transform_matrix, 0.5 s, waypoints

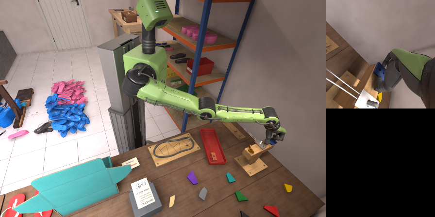R 755 49 157, 23 -24 -94, 65 76 -3, 20, tips 17 22 106, 17 71 108, 7 44 68, -10 40 61. Base. Camera 397 -666 831, -27 70 -66, 92 39 4
matrix: -0.721 0.652 0.234 0.755 0.606 0.757 -0.243 0.049 -0.336 -0.033 -0.941 0.157; gripper: 0.020; thumb: 0.017 0.022 0.106; index: 0.017 0.071 0.108; middle: 0.007 0.044 0.068; ring: -0.010 0.040 0.061
base: 0.000 0.000 0.000

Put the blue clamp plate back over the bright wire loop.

matrix: -0.721 0.651 0.235 0.750 0.606 0.758 -0.242 0.043 -0.335 -0.032 -0.941 0.205; gripper: 0.006; thumb: 0.017 0.029 0.104; index: 0.018 0.063 0.105; middle: 0.007 0.044 0.064; ring: -0.010 0.041 0.057
